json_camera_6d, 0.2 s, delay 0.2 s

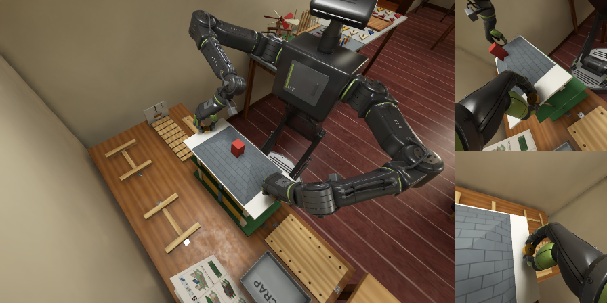R -87 -96 844, -3 57 82, -99 9 -11, 21, tips 15 29 124, 24 66 126, 6 65 125, -10 43 56, -22 42 51. L 158 145 687, -5 59 81, 53 70 -48, 21, tips 17 -29 124, 24 -65 125, 6 -65 125, -10 -43 56, -22 -42 51. Base. Camera 939, 4 -57 -82
{"right": {"position": [-0.087, -0.096, 0.844], "rotation": [0.136, 0.816, -0.562, -0.990, 0.093, -0.106], "gripper": 0.021, "thumb": [0.015, 0.029, 0.124], "index": [0.024, 0.066, 0.126], "middle": [0.006, 0.065, 0.125], "ring": [-0.010, 0.043, 0.056], "little": [-0.022, 0.042, 0.051]}, "left": {"position": [0.158, 0.145, 0.687], "rotation": [0.848, -0.404, 0.342, 0.528, 0.701, -0.480], "gripper": 0.021, "thumb": [0.017, -0.029, 0.124], "index": [0.024, -0.065, 0.125], "middle": [0.006, -0.065, 0.125], "ring": [-0.010, -0.043, 0.056], "little": [-0.022, -0.042, 0.051]}, "base": [0.000, 0.000, 0.000]}

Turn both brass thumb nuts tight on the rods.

{"right": {"position": [-0.086, -0.094, 0.843], "rotation": [-0.647, 0.614, -0.451, -0.761, -0.551, 0.343], "gripper": 0.006, "thumb": [0.019, 0.044, 0.120], "index": [0.023, 0.056, 0.124], "middle": [0.006, 0.058, 0.123], "ring": [-0.011, 0.043, 0.056], "little": [-0.021, 0.042, 0.051]}, "left": {"position": [0.156, 0.144, 0.687], "rotation": [0.985, 0.163, -0.065, -0.170, 0.799, -0.576], "gripper": 0.006, "thumb": [0.012, -0.042, 0.120], "index": [0.023, -0.059, 0.123], "middle": [0.007, -0.058, 0.122], "ring": [-0.011, -0.043, 0.056], "little": [-0.021, -0.041, 0.052]}, "base": [0.000, 0.000, 0.000]}
